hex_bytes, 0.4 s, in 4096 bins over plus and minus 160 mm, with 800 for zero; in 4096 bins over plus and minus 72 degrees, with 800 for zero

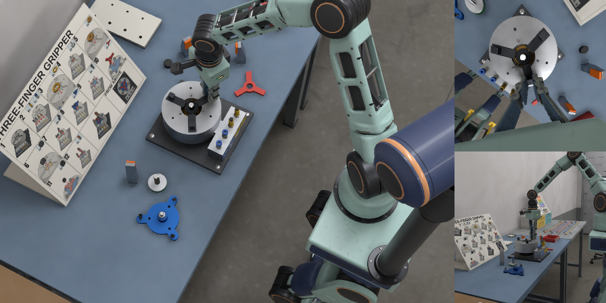R -28 1727 901, 0 100 0, -54 0 84, 14. Base. Camera 1849, 1 92 39, 100 -1 0

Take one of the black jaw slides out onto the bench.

8007FE748800800800FFF800800800
